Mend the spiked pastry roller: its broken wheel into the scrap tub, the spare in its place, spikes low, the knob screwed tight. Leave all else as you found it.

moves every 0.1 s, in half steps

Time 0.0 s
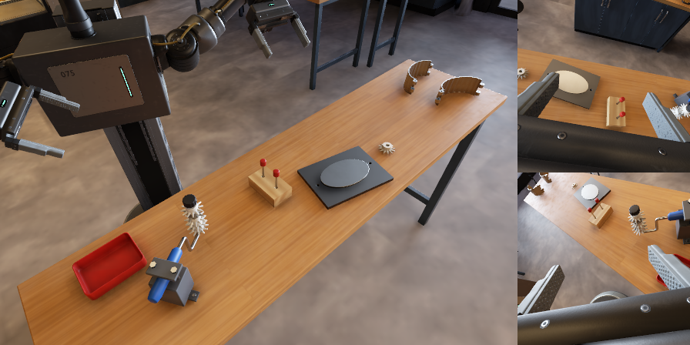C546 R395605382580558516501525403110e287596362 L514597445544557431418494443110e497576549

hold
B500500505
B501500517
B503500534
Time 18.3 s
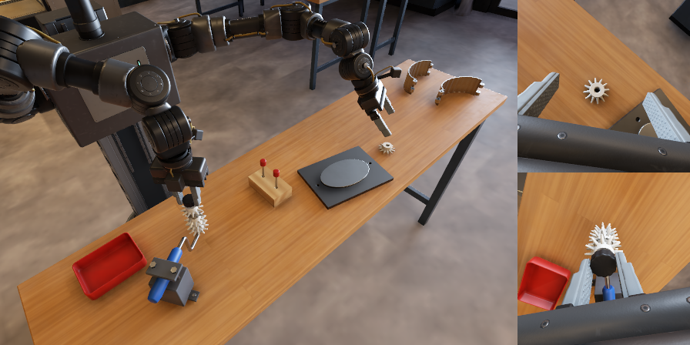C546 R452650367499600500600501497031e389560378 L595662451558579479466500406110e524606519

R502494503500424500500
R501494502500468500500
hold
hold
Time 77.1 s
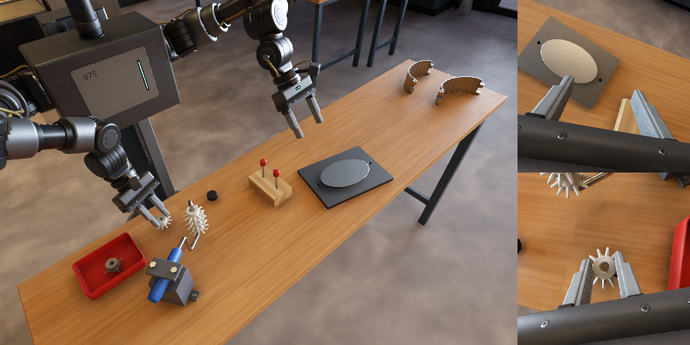C546 R425679377549583473452500412029e374582351 L528640420542581460431500427075e515574505

R516400495
R525398491500498500500
R540398484500498500500
R551406479
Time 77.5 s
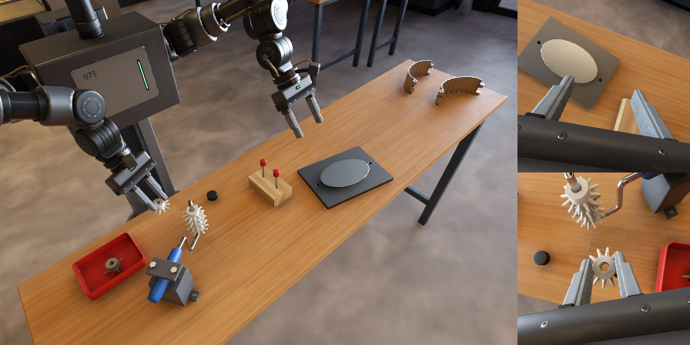C546 R430660375549583474453500412029e364567354 L528640420542581460431500427075e515574505

R563416476500498500500
R571424473e496470519
R579434471e510478520
R578446469499498498500e521488518
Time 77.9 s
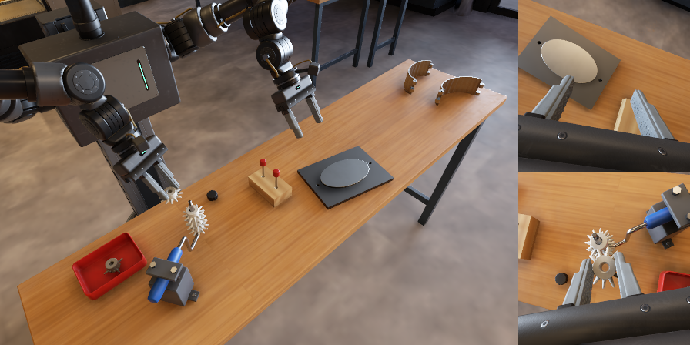C546 R443644370549583474454500411029e363561357 L528640420542581460431500427075e515574505

R562474474e523502509
R541498483
R519508493
hold
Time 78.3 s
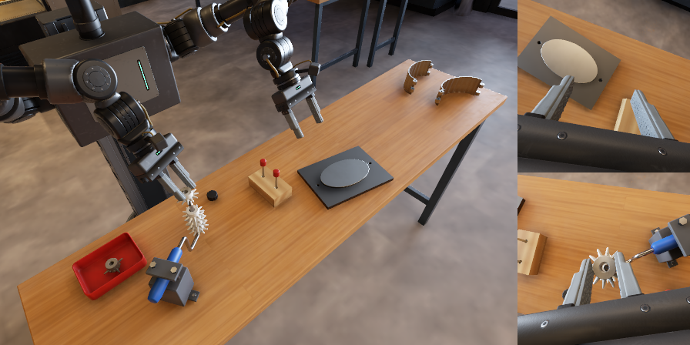C546 R453642367550583475455500411029e367562359 L528640420542581460431500427075e515574505

hold
hold
hold
R501510502
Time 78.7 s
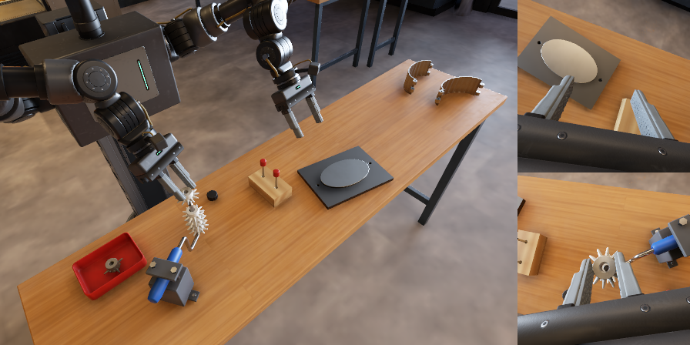C546 R453642367550583474455500411029e367562359 L528640420542581460431500427075e515574505

R502518503
R502524503
R501524502
R500528500
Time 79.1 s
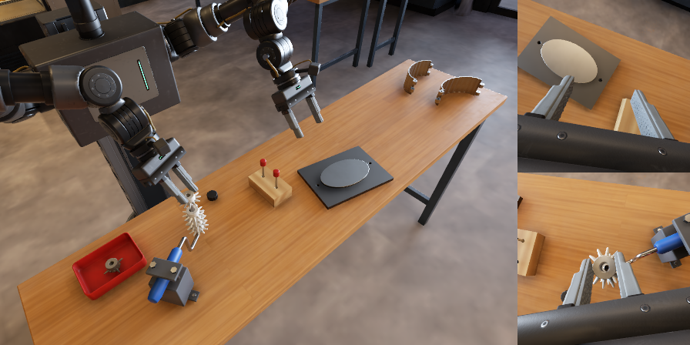C546 R453646367550583474455500411029e369564358 L528640420542581460431500427075e515574505

R498528501
R500530500
R500532500
R500526500
